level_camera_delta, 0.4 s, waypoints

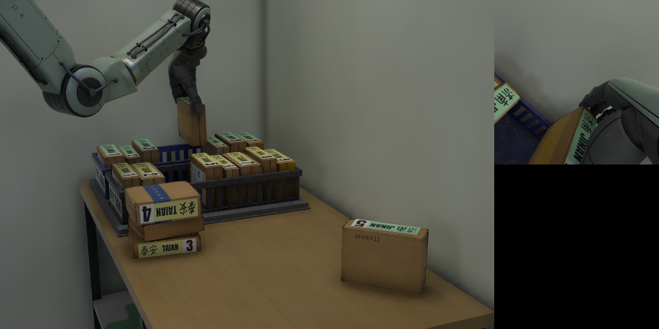R -149 312 1655, 18 98 7, -37 0 93, 115, tips 19 -16 145, 27 132 145, 5 130 148, -16 126 145. Base. Camera 521, 0 27 96, 100 1 0

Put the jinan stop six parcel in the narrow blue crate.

R500561501501500499498t498507501i500490503m500489502 B500500500
